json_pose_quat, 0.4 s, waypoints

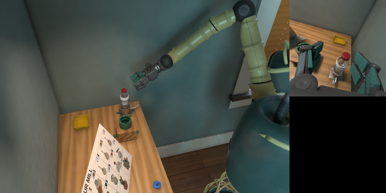R 805 -142 261, 66 57 -49, 63 -77 -5, 77. Base. Camera 294 883 1099, 31 -71 -64, -92 -40 0
{"arm": {"position": [0.805, -0.142, 0.261], "rotation": [0.191, -0.817, -0.279, -0.468], "gripper": 0.077}, "base": [0.000, 0.000, 0.000]}

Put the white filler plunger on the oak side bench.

{"arm": {"position": [0.840, -0.160, 0.263], "rotation": [0.152, -0.829, -0.276, -0.462]}}
